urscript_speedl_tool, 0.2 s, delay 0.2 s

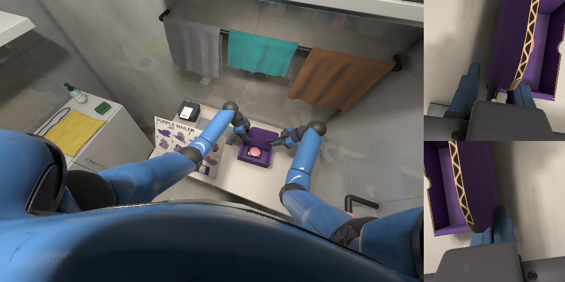R 342 754 393, -48 87 15, 30 0 95, 6. L 202 754 440, 52 84 -16, -31 1 -95, 35. Base. Camera 875, 0 88 47, 100 0 0

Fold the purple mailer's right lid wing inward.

speedl(in_tool([0.000, 0.000, 0.000, 0.00, 0.00, 0.00]), a=5) # right
rq_move(254) # right
speedl(in_tool([-0.028, 0.004, -0.040, 0.00, 0.00, 0.00]), a=5) # left
rq_move(132) # left
set_base([0.000, 0.000, 0.00])
